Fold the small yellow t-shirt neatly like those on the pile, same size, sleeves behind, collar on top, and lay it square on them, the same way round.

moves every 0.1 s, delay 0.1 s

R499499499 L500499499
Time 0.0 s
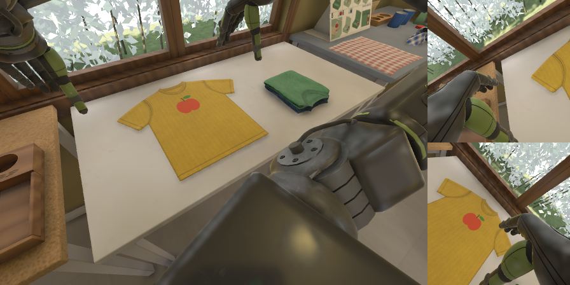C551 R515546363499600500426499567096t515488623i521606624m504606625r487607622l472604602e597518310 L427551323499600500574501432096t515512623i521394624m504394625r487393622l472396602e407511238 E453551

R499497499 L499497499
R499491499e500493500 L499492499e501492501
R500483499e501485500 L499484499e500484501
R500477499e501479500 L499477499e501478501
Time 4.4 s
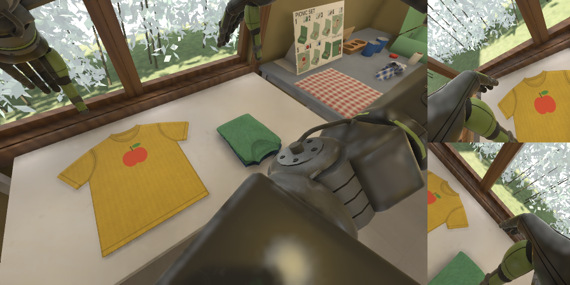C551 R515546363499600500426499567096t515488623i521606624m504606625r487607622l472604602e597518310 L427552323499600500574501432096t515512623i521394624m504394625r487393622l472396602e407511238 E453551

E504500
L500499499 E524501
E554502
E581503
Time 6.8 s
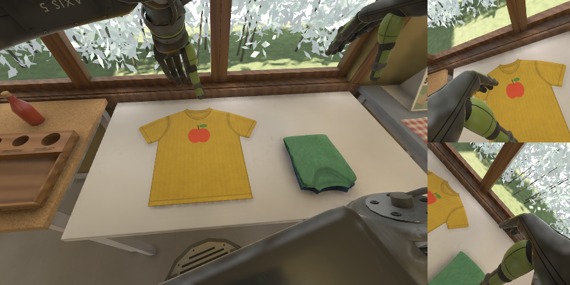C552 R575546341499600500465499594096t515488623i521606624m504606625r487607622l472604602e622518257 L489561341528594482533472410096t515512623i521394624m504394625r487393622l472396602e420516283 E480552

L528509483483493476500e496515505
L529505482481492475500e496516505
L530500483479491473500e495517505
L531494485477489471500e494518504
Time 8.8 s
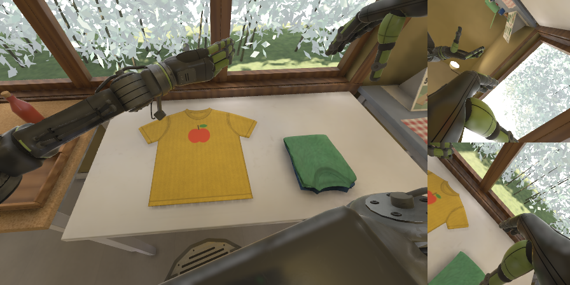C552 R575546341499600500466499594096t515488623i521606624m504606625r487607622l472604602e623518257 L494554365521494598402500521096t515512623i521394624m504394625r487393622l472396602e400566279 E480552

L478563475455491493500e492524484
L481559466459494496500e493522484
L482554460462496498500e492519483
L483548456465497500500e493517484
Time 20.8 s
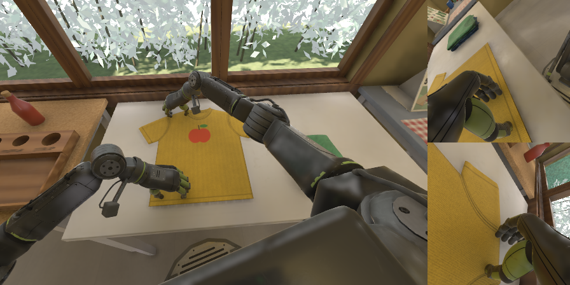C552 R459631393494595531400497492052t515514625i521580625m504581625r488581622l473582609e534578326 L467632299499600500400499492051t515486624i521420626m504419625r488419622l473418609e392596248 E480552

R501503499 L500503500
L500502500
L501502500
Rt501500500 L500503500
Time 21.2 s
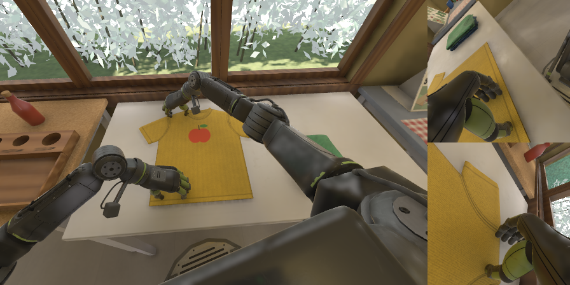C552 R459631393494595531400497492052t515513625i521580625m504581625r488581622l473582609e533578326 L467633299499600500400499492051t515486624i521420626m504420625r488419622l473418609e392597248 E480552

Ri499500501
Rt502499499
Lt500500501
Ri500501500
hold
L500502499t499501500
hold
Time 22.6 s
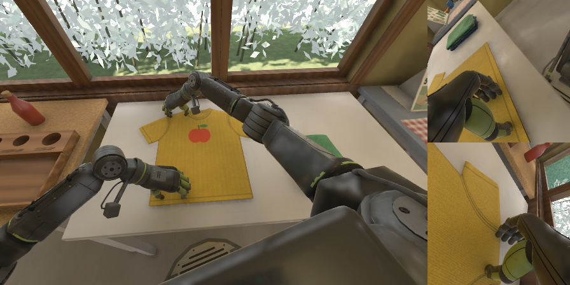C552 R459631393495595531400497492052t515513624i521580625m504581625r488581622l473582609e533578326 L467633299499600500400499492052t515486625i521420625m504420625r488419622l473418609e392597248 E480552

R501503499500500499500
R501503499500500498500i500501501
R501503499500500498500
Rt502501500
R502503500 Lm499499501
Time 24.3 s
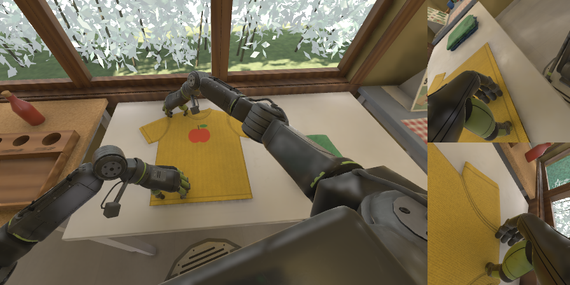C552 R459631393495595531400497492045t515517625i521578626m504576625r488577622l473578609e533578326 L467633299499600500400499492046t515485625i521423625m504423625r488423622l473422609e392597248 E480552

R502503500500500500500t500505500m500495500r500495500l500495500 L500503499i500505500m500505500r500505500l500505500
Ri500495500m500495500r500495500l500495500 Lt500495500i500505500m500505500r500505500l500505500
Rt500505500i500494500m500495500r500495500l500495500 L500502499t500495500i500505500m500505500r500505500l500505500
Rt501506500i500494500m500495500r500495500l500495500 Lt500494500i500505500m500505500r500505500l500505500
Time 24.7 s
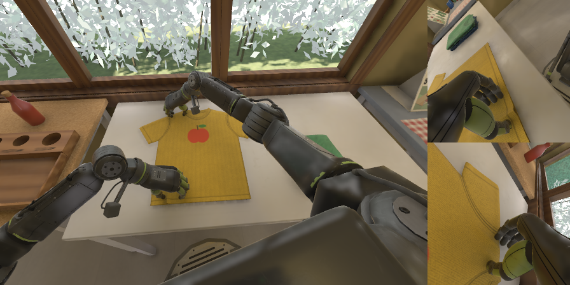C552 R459631393494595531400497492037t514520625i521575626m504570625r488571622l473572609e533578326 L467633299499600500400499492039t515482625i521429625m504429625r488429622l473428609e392597248 E480552

R502503500499500500500t501506500i500494500m500495500r500495500l500495500 Lt501494500i500506500m500505500r500505500l500505500
Rt501506500i501493500m500495500r500495500l500495500 Lt501494500i500506500m500505500r500505500l500505500
R503504499500500501500t500506500i501493500m500495500r500495500l500495500 Lt501493500i500506500m500505500r500505500l500505500
Rt501507500i501493500m500495500r500495500l500495500 Lt500493500i500506500m500505500r500505500l500505500
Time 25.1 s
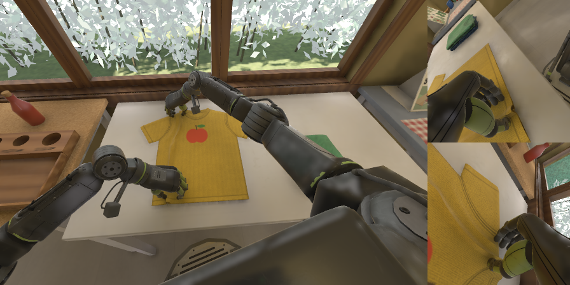C552 R459630393494595530400496492026t514526625i521569626m504564625r488565622l473566609e533578326 L467633299499600500400499492028t515478625i521435626m504435625r488435622l473434609e392597248 E480552

R503503499t501507499i500492499m500495500r500495500l500495500 Lt500492500i500506500m500505500r500505500l500505500
R502504499500500501500t501507499i500491499m500495500r500495500l500495500 Lt500492500i500506500m500505500r500505500l500505500
Rt500506500m500495500r500495500l500495500 Lt500492500i500507500m500505500r500505500l500505500
Ri500494500m500495500r500494500l500495500 Lt501492499i500507499m500505500r500505500l500505500
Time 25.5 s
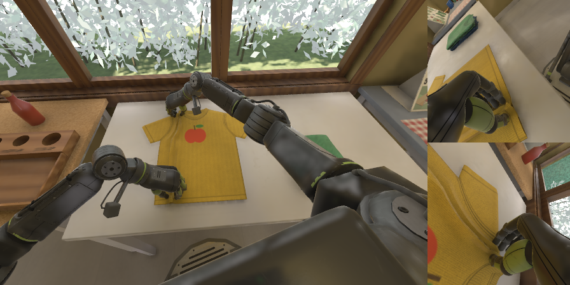C552 R459631393491595531401493492012t514533624i521562626m504558626r488559622l472559609e534579326 L467633299499600500400499492015t514471625i521441626m504441625r488441622l472440609e392597248 E480552

R503503500499500500500t501505500i500494500m500494500r500494500l500495500 Lt501491499i500507499m500505500r500505500l500505500
Rt501507500i500493500m500494500r500494500l500495500 Lt501492499i500507499m500505500r500505500l500505500
R502504499500500500500t501507499i500492499m500494499r500494500l500495500 Lm500505500r500506500l500505500
R502504499t501507499i500491498m500494499r500494500l500495500 Lt500498500i500506499m500506500r500506500l500505500
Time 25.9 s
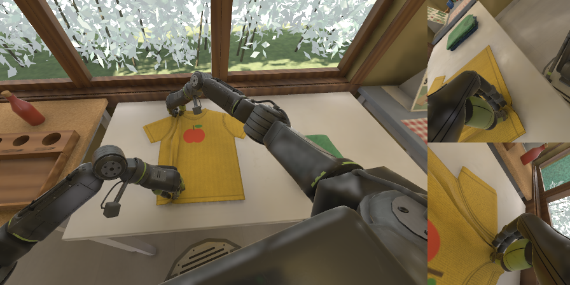C552 R459630393490595530401493492003t514537625i521558627m504552626r488552622l472553609e534579326 L467633299499600500400499492003t515465625i521448626m504446626r488447622l472447609e392597248 E480552

Rt501507499i500491498 Lt500498499m500506499
R503503500t501505499i500491498 Lt501493498i500504499m500502499
Rt502515495i499491497m500495497 Lt502478493i499509496m501504497
Rt504529488i498484493m501491495 L499502499t504466486i498516493m501507496
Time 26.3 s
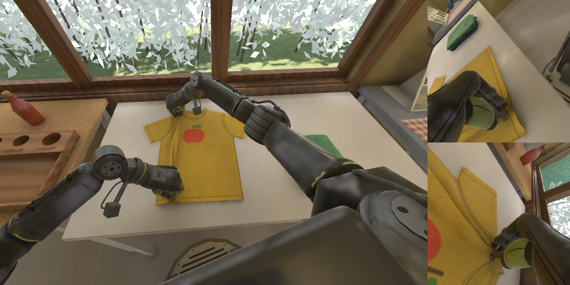C552 R459630393490595530401492491001t514536626i522554627m504551627r488547622l472549609e534579326 L467633299499600500400499492001t515466625i521450626m504449626r488452622l472451609e392597248 E480552

Rt506540480i498479490m501487493 Lt505460480i497520490m501510494
Rt506541480i499478490
R502503500 Li498521490
Lm501510495
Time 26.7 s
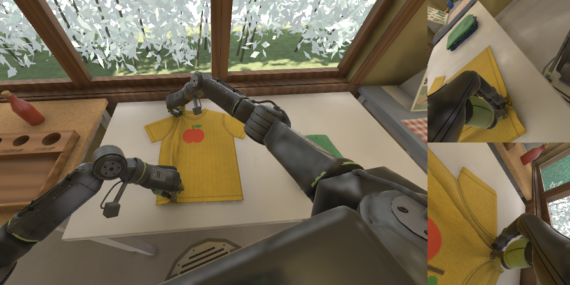C552 R459630393490595530401493491000t515538625i520553626m508553627r488547622l472549609e534579326 L467633299499600500400499492000t515464625i522449626m504449625r488452622l472451609e392597248 E480552

hold
Lt505462481
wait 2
R502501499 L501500499
R502498499 L501497499
R502495500 L501494499
R501491500 L501491499
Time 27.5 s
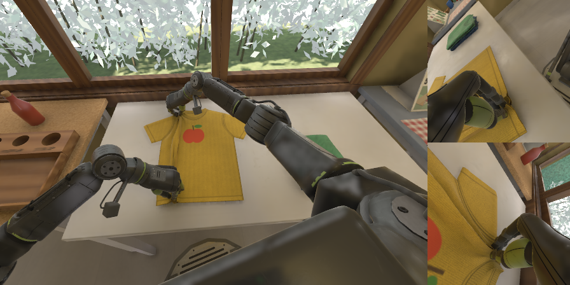C552 R459630393491595530401493492000t515539626i520553626m509553628r488547622l472549609e535579326 L467632299499600500400499492000t515463625i521448626m504448626r488452622l472451609e392597248 E480552

R501488499t504533485i500482492m496487493 L500489498
R501487499t503525491i500487495m496489495 L500489498
R501488499t503521492i501489496m497490495 L500489499
R500488500i503488496 L501488499
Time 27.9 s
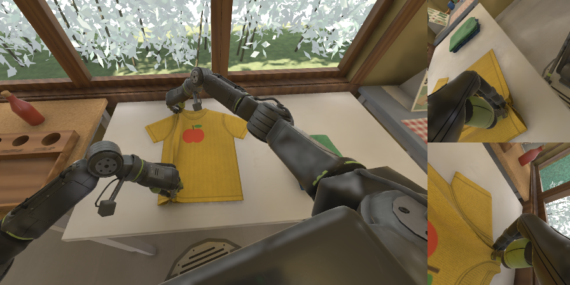C552 R459626393491595530401493492000t513539626i518554626m504552627r488547622l472549609e536578326 L467628299499600500400499492000t515463625i521448626m504448626r488452622l472451609e391595249 E480552

R500488500t503521492 L501489499
R500489499 L501490499
R501491499 L500492499
R501493499 L500493499
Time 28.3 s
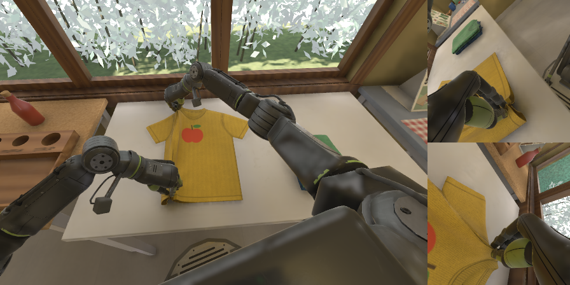C552 R459621393491595530401493492000t514542625i521555627m504547625r488547622l472549609e537576327 L467623299499600500400499492000t515463625i521448626m504448626r488452622l472451609e391594250 E480552

R501495499
hold
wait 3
R500499499
hold
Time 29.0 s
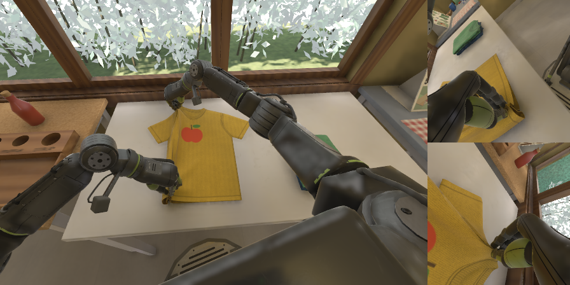C552 R459620393491595530401493492000t514542625i521555627m504547625r488547622l472549609e538576327 L467622299499600500400499492000t515463625i521448626m504448626r488452622l472451609e391593251 E480552

hold
hold
R500494499 L500494499
R500489499 L499489499
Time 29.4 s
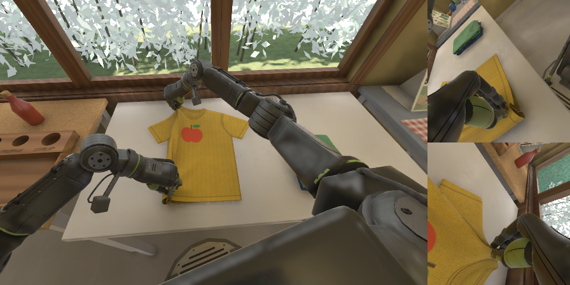C552 R459620393491595530401493492000t514542625i521555627m504547625r488547622l472549609e537576327 L467622299499600500400499492000t515463625i521448626m504448626r488452622l472451609e391593251 E480552

R499485499501500500500 L499486499
R499484499 L499484498
R498482498501500500500 L498482498
R498480498 L498481498
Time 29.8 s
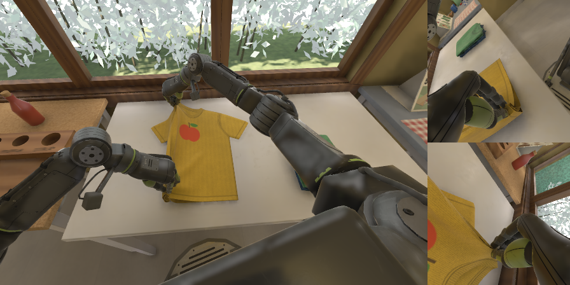C552 R459614393491595531401493491000t514542625i521555627m504547625r488547622l472549609e538574328 L466616298499600500400499491000t515463625i521448626m504448626r488452622l472451609e390591252 E480552

R498479499501500500500 L498480499
R498478499 L498478498
R498477498501500500500 L498478498
R498476498 L497477498
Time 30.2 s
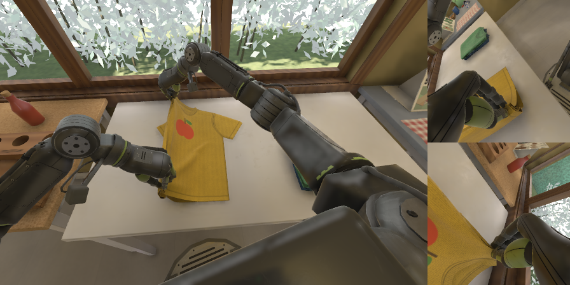C552 R457605393491594532401493491000t514542625i521555627m504547625r488547622l472549609e538570329 L465607298499600500400499491000t515463625i521448626m504448626r488452622l472451609e389587254 E480552

R497477499501500501500 L497477498
R497478499 L498478499
R498479498501500500500 L498479499
R498480498 L498480498
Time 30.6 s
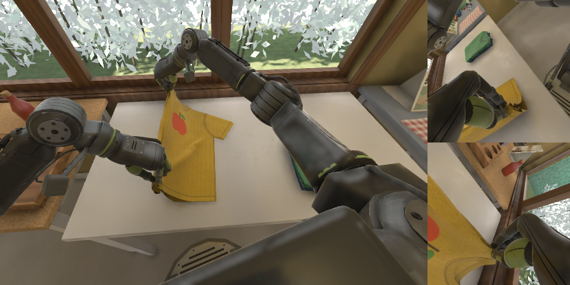C552 R456595392490594533401493491000t514542625i521555627m504547625r488547622l472549609e537566330 L464597298499600500400499491000t515463625i521448626m504448626r488452622l472451609e388582257 E480552

R499481499501500500500e498487502 L498482498
R499483499 L499484499
R499485499501500500500 L499486499
R499488498 L499488499
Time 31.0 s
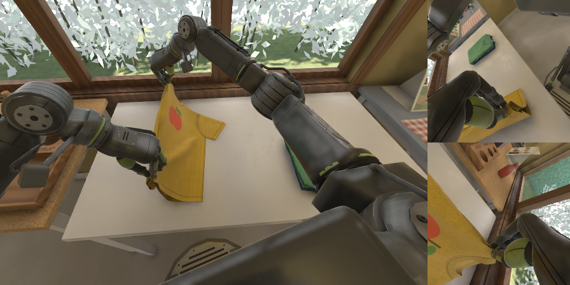C552 R455588392490593535401493491000t514542625i521555627m504547625r488547622l472549609e537561331 L463590298499600500400499491000t515463625i521448626m504448626r488452622l472451609e387578259 E480552

L500493499
R500497499
hold
hold
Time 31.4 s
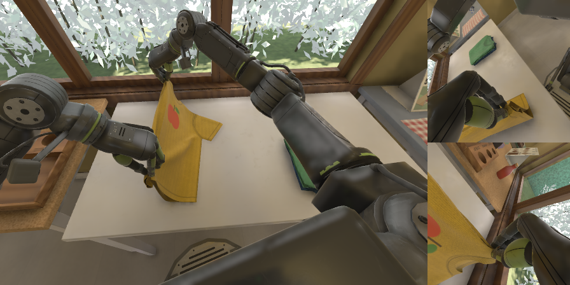C552 R455586392491593535401493491000t514542625i521555627m504547625r488547622l472549609e537560331 L463588298499600500400499491000t515463625i521448626m504448626r488452622l472451609e387577260 E480552

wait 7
R499493499 L499493498
R497487498501500500500 L497487498
R495482497 L495483498
R495481498501500500500 L494482498
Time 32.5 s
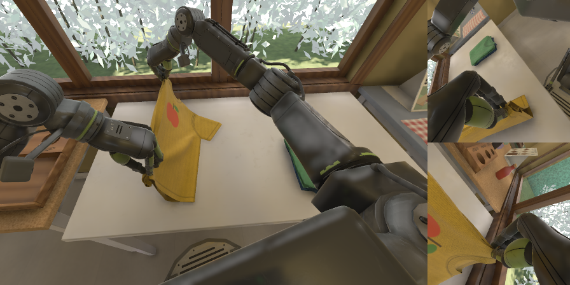C552 R454584392490593535401493491000t514542625i521555627m504547625r488547622l472549609e536558331 L462585297499600500400499491000t515463625i521448626m504448626r488452622l472451609e387575260 E480552

R494478498502500501500 L494479498
R494477498 L494477497
R493475498502500500500 L493475497
R493474498 L492474497
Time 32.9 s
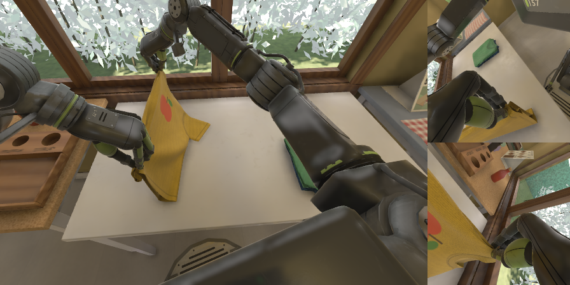C552 R451575392490592537401493491000t514542625i521555627m504547625r488547622l472549609e533553331 L459577297499600500400499491000t515463625i521448626m504448626r488452622l472451609e386570262 E480552

R492472497502500500500 L492474497
R492472497 L492473498
R492473497502500500500 L492473497
R493474498 L493474497
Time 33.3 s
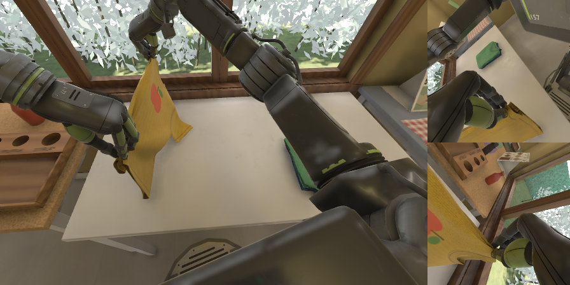C552 R447563391490591539401493491000t514542625i521555627m504547625r488547622l472549609e527545329 L455565296499600500400500491000t515463625i521448626m504448626r488452622l472451609e385564263 E480552

R493475498502500501500 L493475498
R493476497 L494476498
R495478497502500500500 L495478498
R496479498 L495481497500501501500
